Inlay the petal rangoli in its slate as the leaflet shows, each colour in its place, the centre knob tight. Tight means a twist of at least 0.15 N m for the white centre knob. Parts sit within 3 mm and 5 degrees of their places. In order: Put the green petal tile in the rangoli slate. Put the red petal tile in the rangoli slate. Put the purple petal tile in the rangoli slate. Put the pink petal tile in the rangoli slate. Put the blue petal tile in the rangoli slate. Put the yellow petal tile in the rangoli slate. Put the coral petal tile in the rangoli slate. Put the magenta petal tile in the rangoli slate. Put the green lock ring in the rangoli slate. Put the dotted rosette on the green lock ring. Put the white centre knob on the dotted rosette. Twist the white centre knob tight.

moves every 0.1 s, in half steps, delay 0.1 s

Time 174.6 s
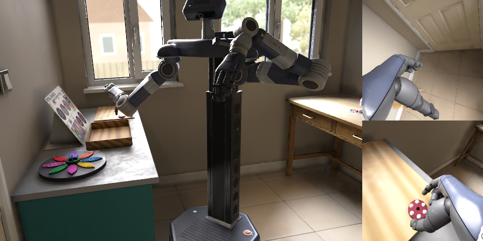C516 R397626741473591532577500564041t515508624i515585625m506543574r490540566l479539559e427590637 L535550497500600500562500578096t515512623i521394624m504394625r487393622l472396602e619539518

R500524500e504504498
R502516500e504504498
R502510502502500502500
Rt500508500i500491500
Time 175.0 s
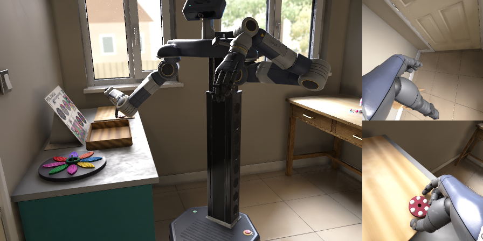C516 R397630741473590533577500564041t515508624i515585625m506543574r490540566l479539559e427590637 L535550497500600500562500578096t515512623i521394624m504394625r487393622l472396602e619539518

R500504500500502500500t500512500i500488500
Ri500488500
R502504502t499510500i500495500
Rt499501500i500498500r500500499
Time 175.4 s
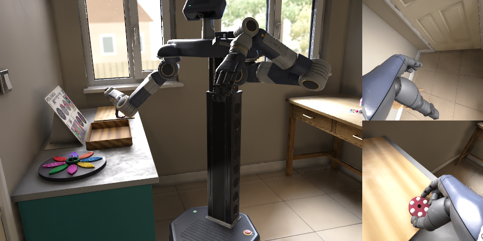C516 R397629741472590533577500564030t516514625i515576626m506543574r490540566l479539559e427590637 L535550496500600500562500578096t515512623i521394624m504394625r487393622l472396602e619539518

Rt500505499i501493499m500500498r500500497l500501498
Rt499505499m500500497l500500497
Rt499508499i501492499m500500497r500500497l501500497
Ri500492499m500500497r500500497l501500497
R500496500
R502484500m500500497r500500497l500500498
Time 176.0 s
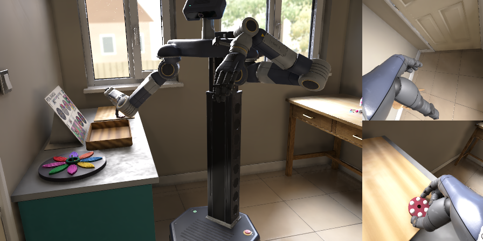C516 R397630741473590533577500564030t516514624i515574625m506543570r490540562l479539555e427590637 L535550496500600500562500578096t515512623i521394624m504394625r487393622l472396602e619539518

R500468484500494500500
R496456454500486500500t500509499m500500497r500501498l500501498
R496456424500480500500
R493462400500474500500
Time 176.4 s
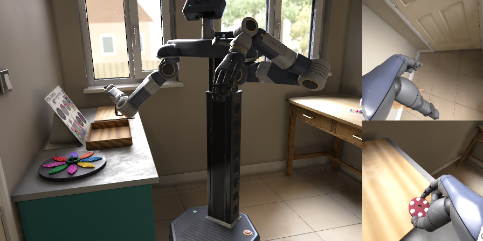C516 R396623734471590531572500569030t515514624i515574625m506543567r490540559l479540553e429592628 L535549497500600500562500578096t515512623i521394624m504394625r487393622l472396602e619539518

R492472390500470500500m500501498r500501499l500501499e546524416
R493478386498468500500
R493482384498468500500
R491486384500470500500t501508499r499501499
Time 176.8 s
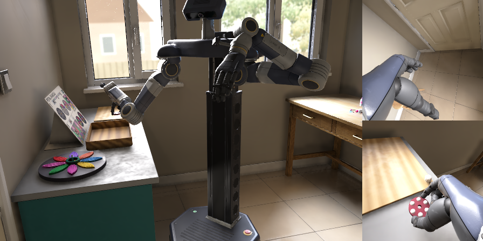C516 R394616709464590524555500583030t515515624i515574625m506544564r490541558l478541552e442598611 L535550496500600500562500578096t515512623i521394624m504394625r487393622l472396602e619539518

R491488384500470498500
R491490384498468498500
R489492384498468500500
R489492384498468500500
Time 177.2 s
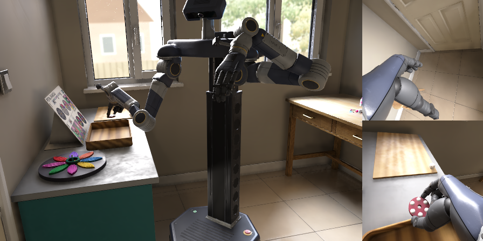C516 R391614683460590515534500594030t516515624i515574625m507544564r490542557l478541552e458603603 L535550496500600500562500578096t515512623i521394624m504394625r487393622l472396602e619539518

R489494384498468498500e566510479
R489494384498468498500e560506482
R489496384500468500500e555508489
R489496384500468500500
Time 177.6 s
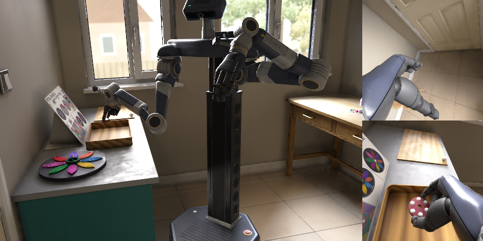C516 R389612657457590505511500599030t516515624i515574625m507544564r490542557l478541552e472606599 L535550496500600500562500578096t515512623i521394624m504394625r487393622l472396602e619539518

R489496382498468500500
R489498384498468500500
R489500384498468498500
R487498387500468498500
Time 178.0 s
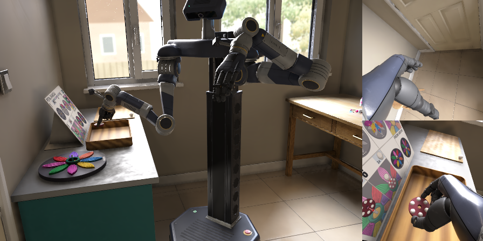C516 R386612630457590495486499599030t516515624i515574625m507544564r490542557l478541552e480606598 L535550496500600500562500578096t515512623i521394624m504394625r487393622l472396602e619539518

R487498385500468500500
R487500385498468500500
R489500384498468500500
R489500386498468500500
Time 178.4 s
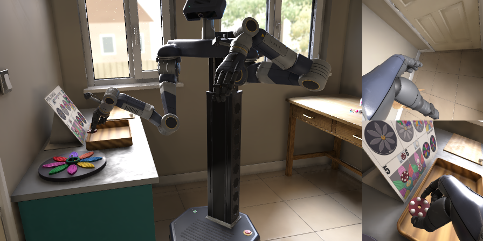C516 R384612604460590485463500593030t516515624i515574625m507544564r490542557l478541552e482604595 L535550496500600500562500578096t515512623i521394624m504394625r487393622l472396602e619539518

R487502387498468500500e503482475
R487504385498468500500e500478472
R487504385500468500500
R487504385500468500500
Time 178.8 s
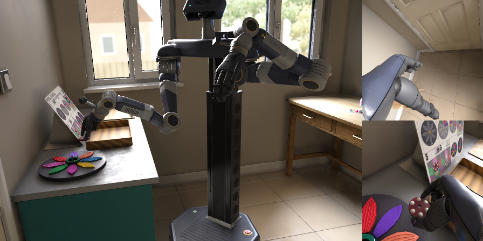C516 R381612578465590475442500581030t516515624i515574625m507544564r490542557l478541552e482600590 L535550496500600500562500578096t515512623i521394624m504394625r487393622l472396602e619539518

R488506393498470500500
R490508407498474500500
R491510431498480502500
R494510456498486502500
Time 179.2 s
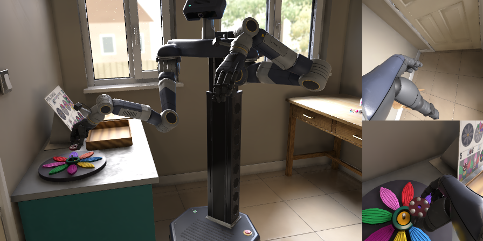C516 R379614555471591469426500567030t516515624i515574625m507544564r490542557l478541552e480596586 L535550496500600500562500578096t515512623i521394624m504394625r487393622l472396602e619539518

R497508478498492500500
hold
hold
Rt499508500
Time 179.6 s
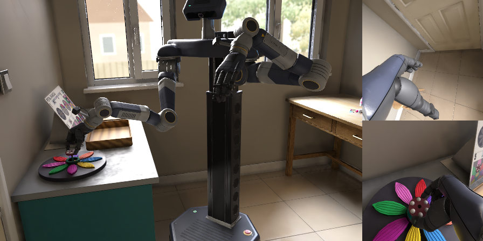C516 R378615550472590467423500564030t516515624i515574625m507544564r490542557l478541552e479596585 L535550496500600500562500578096t515512623i521394624m504394625r487393622l472396602e619539518

hold
hold
hold
R499500506
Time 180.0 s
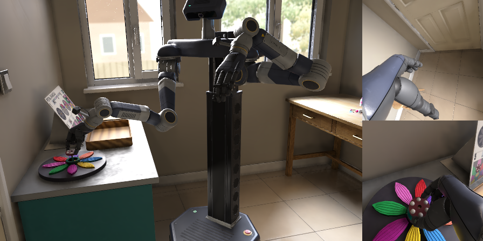C516 R378615550472590467423500564030t515514625i515574625m507544564r490542557l478541552e479596586 L535550496500600500562500578096t515512623i521394624m504394625r487393622l472396602e619539518

hold
hold
hold
R498500502
R498504500500496500500
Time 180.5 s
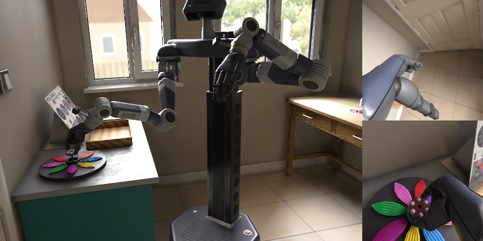C516 R378616550472590467423500564030t515514625i515574625m507544564r489542557l478541552e479596586 L535550496500600500562500578096t515512623i521394624m504394625r487393622l472396602e619539518

R498506500
R500508502
R500510502
R500512502t501508499
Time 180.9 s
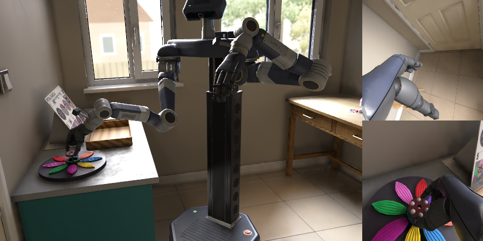C516 R378618550473590466422500562030t515514625i515574625m507544564r490542557l478541552e479597586 L535550496500600500562500578096t515512623i521394624m504394625r487393622l472396602e619539518

R501512504
R501510504
R500510502
R500510502
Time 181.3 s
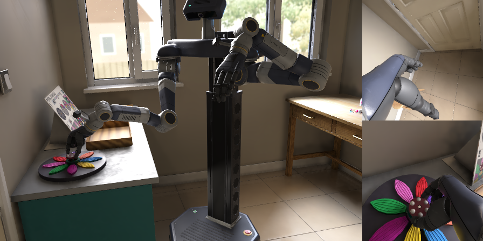C516 R378620550473590466422500562030t515515625i515574625m507544564r490542557l478541552e479598587 L535550496500600500562500578096t515512623i521394624m504394625r487393622l472396602e619539518

R500510502
R500510502
R498508502
hold
